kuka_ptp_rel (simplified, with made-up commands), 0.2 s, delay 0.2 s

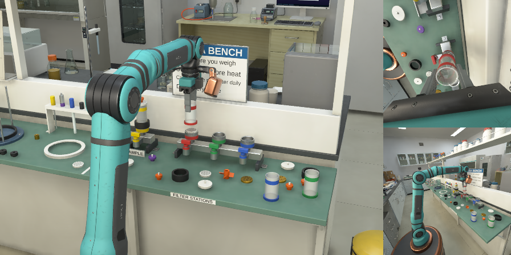R joints 1 9 85 0 86 90, 752 -15 204, 0 1 -100, 100 -3 0, 43. Camera -781 -561 796, 87 31 -38, 33 -94 -1

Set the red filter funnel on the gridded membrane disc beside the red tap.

PTP_REL {A1 -0.02, A2 0.07, A3 -0.03, A4 0.00, A5 -0.02, A6 0.02}
GRIP(39.4)
